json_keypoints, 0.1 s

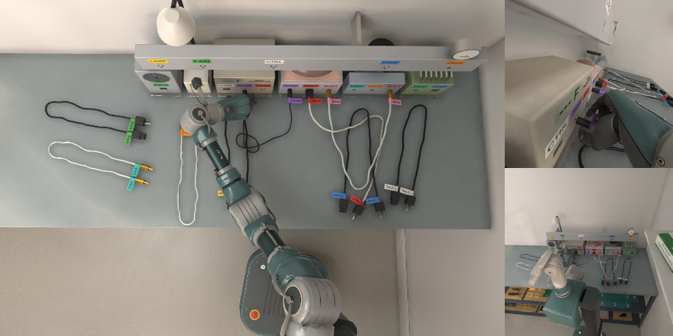R 319 -711 892, -14 -52 -85, -94 -21 28, 17, tips 15 24 124, 15 70 126, 6 43 73, -10 40 65, -22 39 59. Base. Camera 224 -318 2125, 2 -13 -99, -98 -18 0
{"arm": {"points": [335.6, -649.3, 993.1, 336.5, -707.4, 886.5, 301.6, -715.1, 896.9], "thumb": [15.2, 24.3, 124.3], "index": [14.7, 69.7, 125.9], "middle": [6.2, 43.4, 73.2], "ring": [-9.6, 39.6, 64.5], "little": [-21.6, 39.3, 59.4]}, "base": [0.0, 0.0, 0.000]}

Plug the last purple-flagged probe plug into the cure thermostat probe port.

{"arm": {"points": [347.3, -647.3, 989.6, 335.6, -705.3, 883.6, 302.7, -714.2, 898.7], "thumb": [15.5, 24.1, 124.3], "index": [14.6, 69.6, 125.8], "middle": [6.2, 43.5, 74.2], "ring": [-9.6, 40.3, 65.3], "little": [-21.1, 39.0, 59.1]}, "base": [0.0, 0.2, 0.000]}
